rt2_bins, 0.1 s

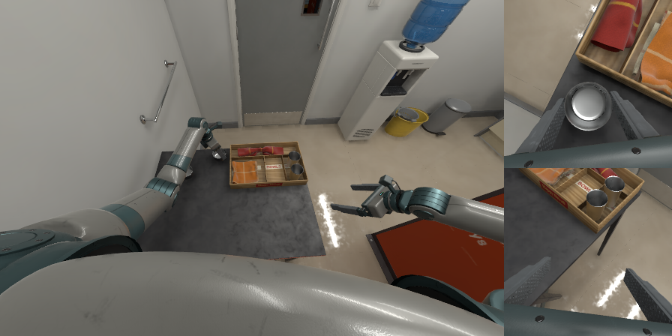R 439 -337 981, 38 39 -84, 71 -70 0, 126. L 700 267 845, 18 -18 -97, -70 -71 1, 75. Base. Head 7 57. Camera 125 7 1625, 53 7 -84, 12 -99 0

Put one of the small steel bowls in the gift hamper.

0 128 128 128 128 128 128 4 128 128 138 128 128 128 118 128 128 128 128 128
